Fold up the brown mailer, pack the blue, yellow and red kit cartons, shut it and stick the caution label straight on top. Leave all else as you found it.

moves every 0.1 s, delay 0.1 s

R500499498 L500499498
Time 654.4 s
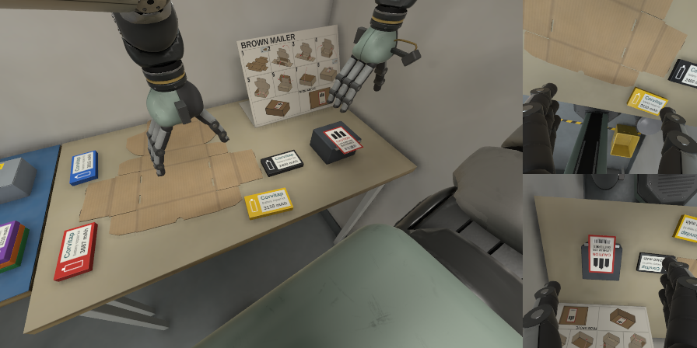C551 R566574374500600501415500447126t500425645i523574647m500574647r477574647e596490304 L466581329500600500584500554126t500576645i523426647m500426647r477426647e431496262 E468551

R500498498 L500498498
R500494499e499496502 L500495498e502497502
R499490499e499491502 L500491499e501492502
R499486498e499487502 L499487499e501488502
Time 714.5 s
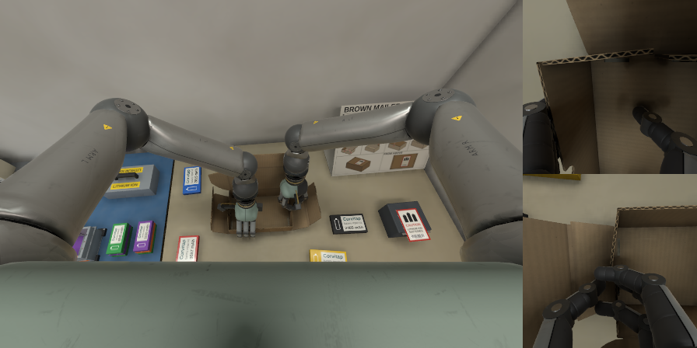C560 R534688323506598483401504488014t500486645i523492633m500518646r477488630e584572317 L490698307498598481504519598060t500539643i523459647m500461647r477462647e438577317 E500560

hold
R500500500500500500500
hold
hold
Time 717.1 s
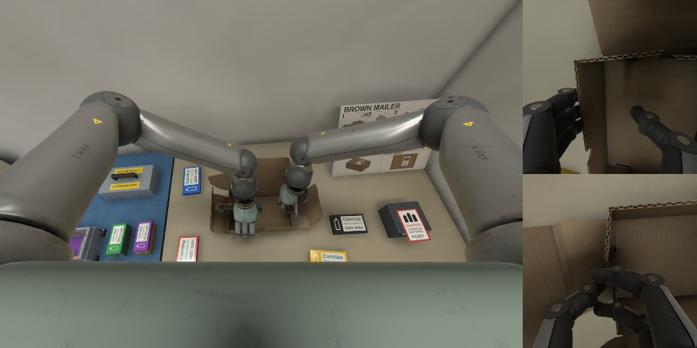C561 R533689322503600500400503494015t500486645i523489629m500518647r477486628e589573314 L490689303498598480504520598047t500533644i523469646m500469646r477468646e434573317 E500560

L497481503t500506502i500497501m500496501r500497501
Lt500512504i500492502r500493502
hold
R501510494
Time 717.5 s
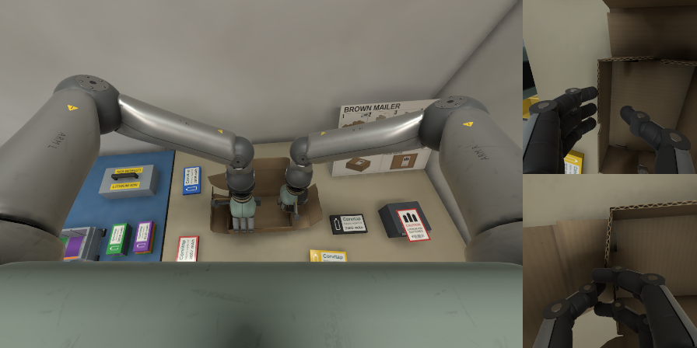C561 R533689322503600500400503494015t500486645i523490630m500518647r477486629e590573314 L489679303499598480499520598038t500528643i523472646m500472646r477472646e430567318 E500560

L499496500500498500500t500503501
L495484503501491499500
L490474508503482498500
L483471513505471498500
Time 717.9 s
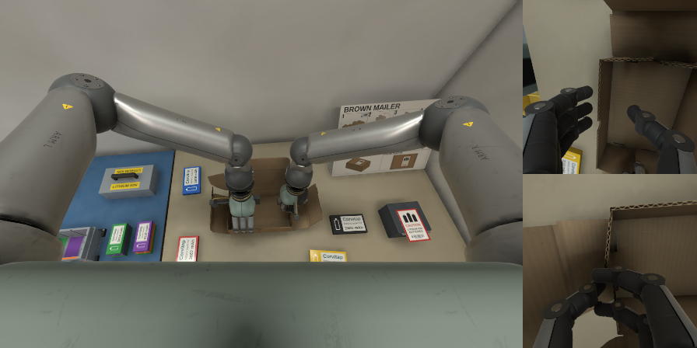C561 R533689322503600500400503494015t500486645i523490630m500518647r477487629e589573314 L488675304502598481489519598045t500532645i523470646m500470646r477470646e423564317 E500560

L477471516505462498500
L473478514504459497500e449490480
L472487509502460496500e451494476
L470494502498459494500
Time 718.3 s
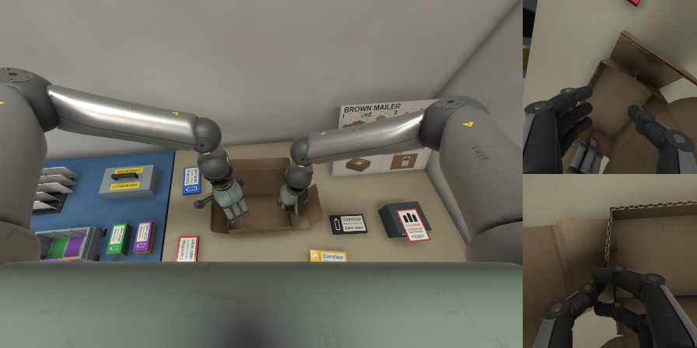C561 R533689322503600500400503494015t500486645i523490629m500518647r477486629e590573314 L480665310512599491445514582045t500532645i523470646m500470646r477470646e407560311 E500560

L467500496495459492500
L464503494494460491500
L463504493493462490500
L460506493493466490500
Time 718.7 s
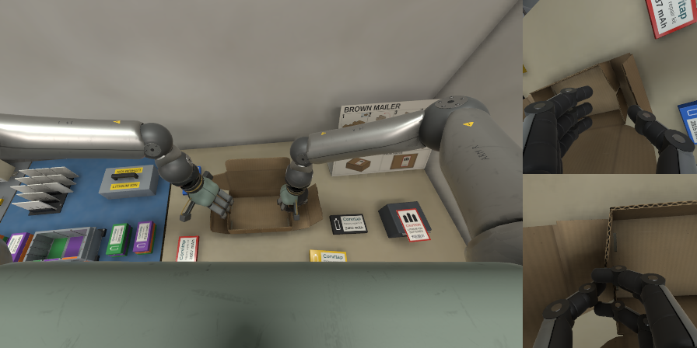C561 R533689322503600500400503494015t500486645i523490629m500518647r477486629e590573314 L466664310526596497410525535045t500532645i523470646m500470646r477470646e383562294 E500560

L459510494495475492500
L459519496497486496500e479498464
L464528497
L478537499500500499500
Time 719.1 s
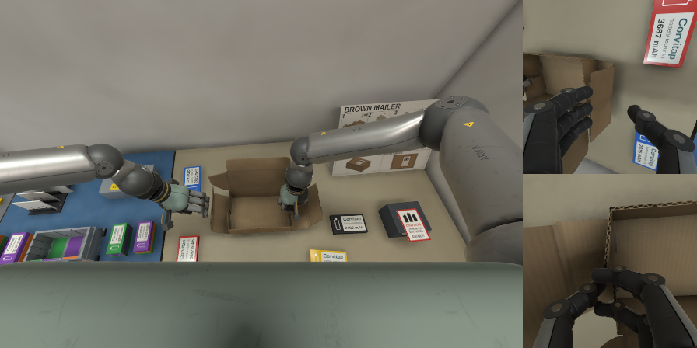C560 R534689322503600500400503494015t500486645i523490629m500518647r477486629e590574314 L448669308537593502407537495045t500532645i523470646m500470646r477470646e368562272 E500560

L492542499
L499545499500500497500
L502539499501500496500
L502522499
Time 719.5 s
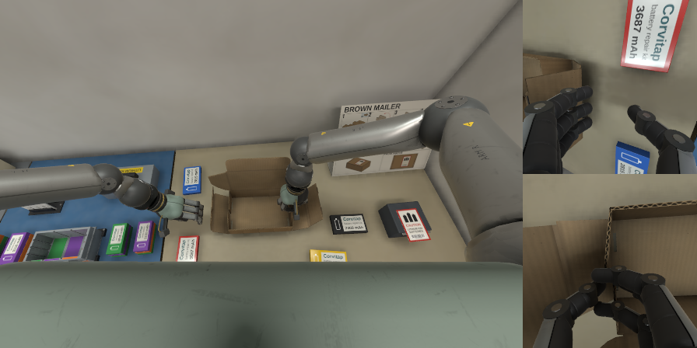C561 R533689322503600500400503494015t500486645i523490629m500518647r477486629e590573314 L442686307540592502409540495045t500532645i523470646m500470646r477470646e370569272 E500560

L502506500
L501499500
L501499500500500500500
L501499500
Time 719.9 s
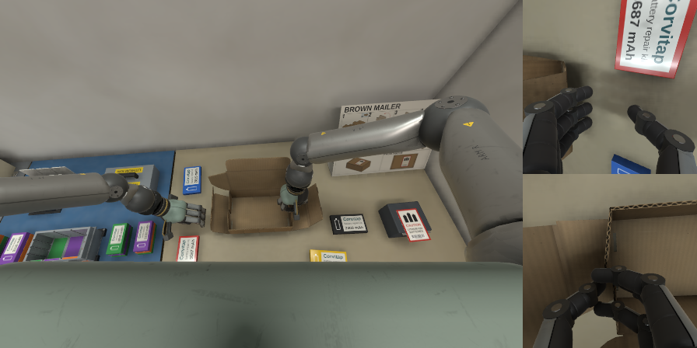C561 R533689322503600500400503494015t500486645i523490629m500518647r477486629e590573314 L442692307542591502409542495045t500532645i523470646m500470646r477470646e371572273 E500560

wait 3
L501499499
L502499499
hold
hold
